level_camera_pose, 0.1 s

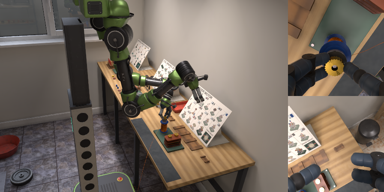R 328 621 1166, 50 87 2, -8 7 -99, 38, tips 0 -28 129, 12 27 131, -12 27 131. L 173 927 1447, 0 100 -1, -70 0 -71, 19, tips 0 18 145, 12 -17 146, -12 -18 146. Base. Camera 1074, 1 47 88, 100 -3 0
R582655541550587502492507401038t500500500i500500500m500500500 L543732612500600499430500429019t500500500i500500500m500500500 B500500500

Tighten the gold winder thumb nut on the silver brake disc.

L543732612500600500444500417021t500502500i500498500m500498500
